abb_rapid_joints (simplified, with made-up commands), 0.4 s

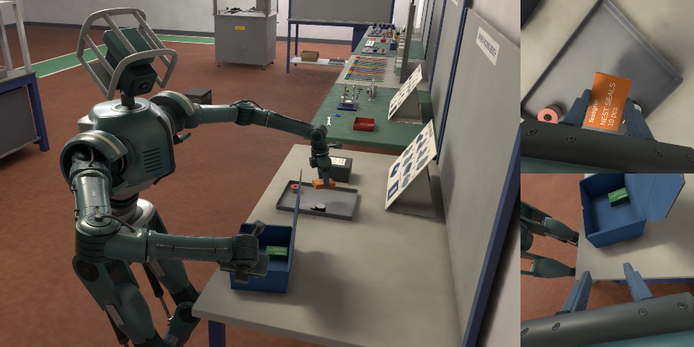R joints 84 57 -94 84 129 -77 -80, 467 -230 176, -20 63 -75, 98 19 -11, 50. L joints 73 60 -83 60 82 -70 30, 545 525 95, 16 8 -98, 48 -88 1, 50. Torso joints 429. Base. Camera 777 -1149 903, -26 87 -42, 96 29 1
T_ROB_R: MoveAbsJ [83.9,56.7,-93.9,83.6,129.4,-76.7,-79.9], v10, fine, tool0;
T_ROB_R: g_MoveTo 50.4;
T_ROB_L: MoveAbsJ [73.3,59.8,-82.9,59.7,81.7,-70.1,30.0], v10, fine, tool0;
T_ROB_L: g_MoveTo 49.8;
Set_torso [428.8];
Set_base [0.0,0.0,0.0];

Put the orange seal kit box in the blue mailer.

T_ROB_R: MoveAbsJ [83.9,56.7,-93.9,83.5,129.4,-76.7,-79.9], v10, fine, tool0;
T_ROB_L: MoveAbsJ [74.3,67.0,-82.1,84.0,77.9,-75.1,44.9], v300, fine, tool0;
T_ROB_L: g_MoveTo 39.9;
Set_base [-0.2,-0.1,0.0];
